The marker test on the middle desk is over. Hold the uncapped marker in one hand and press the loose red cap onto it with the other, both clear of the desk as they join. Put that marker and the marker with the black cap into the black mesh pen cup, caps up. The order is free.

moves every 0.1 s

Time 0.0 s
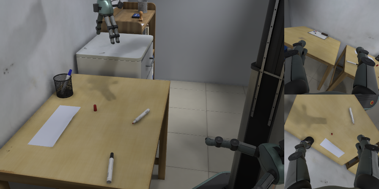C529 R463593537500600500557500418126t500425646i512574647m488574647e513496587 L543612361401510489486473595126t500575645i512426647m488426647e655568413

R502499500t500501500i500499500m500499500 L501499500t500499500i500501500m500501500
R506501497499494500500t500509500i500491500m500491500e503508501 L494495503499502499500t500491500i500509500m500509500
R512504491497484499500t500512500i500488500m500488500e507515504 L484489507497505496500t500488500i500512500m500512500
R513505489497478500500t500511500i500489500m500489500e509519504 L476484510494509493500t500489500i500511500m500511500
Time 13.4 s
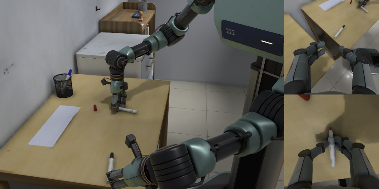C529 R474675527500600500536500593011t500486645i512513646m488514646e536602575 L490634382458567561582500557034t500527646i512475647m488475647e581597391

R501484500
R501469497
R500457486498502499500
R500454472496505497500
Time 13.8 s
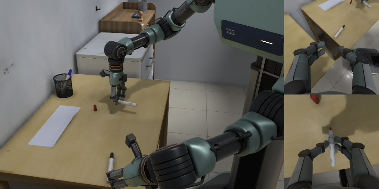C529 R473664524500600499537501593011t500486645i512513646m488514646e531596579 L490634382458567561582500557034t500527646i512475647m488475647e581597391

R498463457495507495500
R497476445493509494500
R497487439492510494500
R497494437492510493500
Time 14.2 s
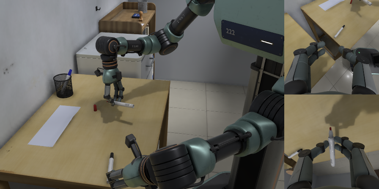C529 R472652499509599488551506586011t500486645i512513646m488514646e527608561 L490634382458567561582500557034t500527646i512475647m488475647e581597391

R497497435493510493500
R497499436493509493500
R498499436493509493500
R497499437493510493500
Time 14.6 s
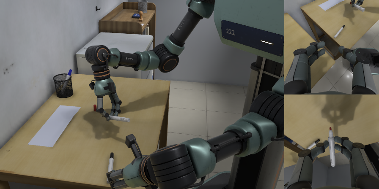C529 R471652471517595476563508577011t500486645i512513646m488514646e525616532 L490634382458567561582500557034t500527646i512475647m488475647e581597391

R497499436493510492500
R497500437494509492500
R497499437494509492500
R497499436493510491500
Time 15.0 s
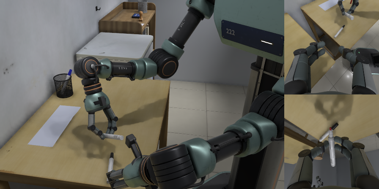C529 R469652443526590465574505567011t500486645i512513646m488514646e522612509 L490634382458567561582500557034t500527646i512475647m488475647e581597392

R498499438494509491500
R500499438494509492500
R503499441495508493500
R507499445496506494500
